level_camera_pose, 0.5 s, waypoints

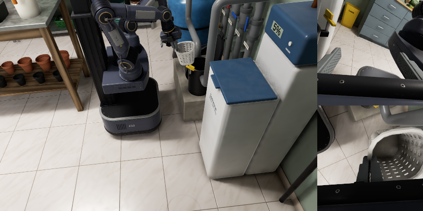R 63 725 1141, 30 96 2, 95 -29 -15, 2. L 34 928 1475, -7 7 -100, -92 -39 3, 110. Camera 1497, -4 72 69, 100 5 0
R516681535530596502595471485002 L508732619493507400408461503110

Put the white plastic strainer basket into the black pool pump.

R531693573518598504598482500000
